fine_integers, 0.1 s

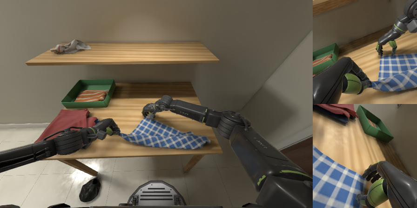R 531 52 29, 0 4 -100, 59 81 3, 44, tips 15 17 124, 21 76 125, 4 76 125, -13 77 121, -28 79 109. L 379 203 110, 13 -35 -93, -99 0 -13, 0, tips 15 -41 125, 17 -51 126, 4 -46 125, -13 -47 122, -27 -49 110. Base. Head 0 46. Camera 103 2 605, 70 0 -72, 0 -100 0
53121,5245,2928,-9680,-29768,-531,4407,1478,1707,12441,2110,7646,12528,400,7581,12526,-1300,7654,12127,-2780,7870,10926,37896,20312,11015,20508,-21008,5189,0,1512,-4113,12469,1711,-5107,12557,434,-4575,12494,-1258,-4711,12175,-2722,-4938,10954,0,0,0,-12,8001

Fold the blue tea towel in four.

53199,4968,2680,-9707,-29750,-534,4402,1474,1715,12441,2114,7650,12526,398,7575,12529,-1297,7658,12123,-2690,7814,10876,37901,20302,11013,20512,-21024,5184,0,1784,-6541,11393,1947,-3655,12033,473,-3978,12211,-1256,-4763,12162,-2707,-5019,10950,-15,1,-1,-12,8006
